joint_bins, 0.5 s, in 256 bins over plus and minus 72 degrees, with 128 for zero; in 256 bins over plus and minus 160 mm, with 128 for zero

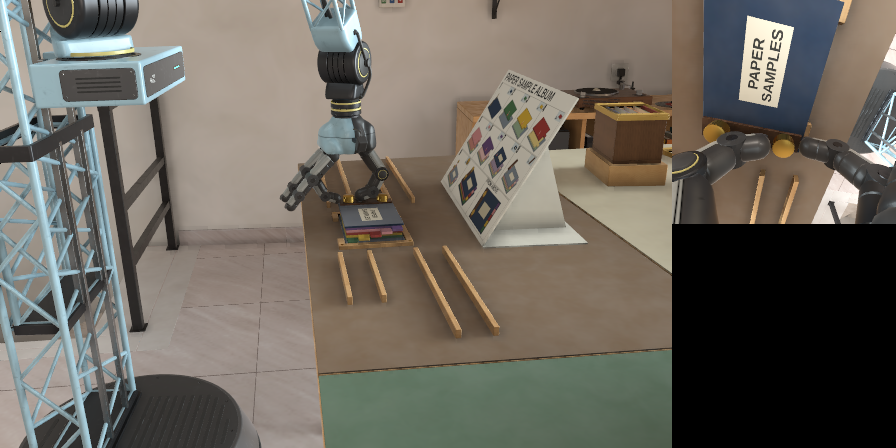R joints 38 52 35 127 -78 28 -131, 546 -56 41, 0 0 -100, -97 -24 0, 29, tips 0 -26 158, 30 125 156, 0 26 160, -30 125 157. Torso joints 665. Camera 526 -1330 448, -1 94 -34, 100 -1 -3

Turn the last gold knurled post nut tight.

128 128 128 128 128 128 128 31 128 127 128 128 128 128 128 125 128 128 128 128 128
